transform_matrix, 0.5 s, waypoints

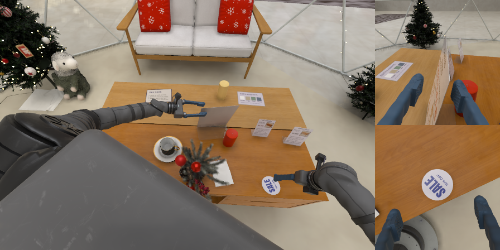R 470 -262 702, 20 4 -98, 21 -98 0, 110. L 590 256 757, 63 -74 -22, -78 -61 -17, 44. Camera 80 38 1415, 47 30 -83, 53 -85 0
right matrix: 0.956 0.214 0.202 0.470 0.210 -0.977 0.043 -0.262 0.206 0.001 -0.978 0.702; gripper: 0.110
left matrix: 0.004 -0.776 0.631 0.590 -0.282 -0.606 -0.744 0.256 0.959 -0.175 -0.222 0.757; gripper: 0.044

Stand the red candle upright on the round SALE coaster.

right matrix: 0.956 0.214 0.202 0.470 0.210 -0.977 0.044 -0.262 0.207 0.001 -0.978 0.702
left matrix: 0.385 -0.776 0.499 0.599 -0.670 -0.607 -0.428 0.239 0.635 -0.170 -0.754 0.755
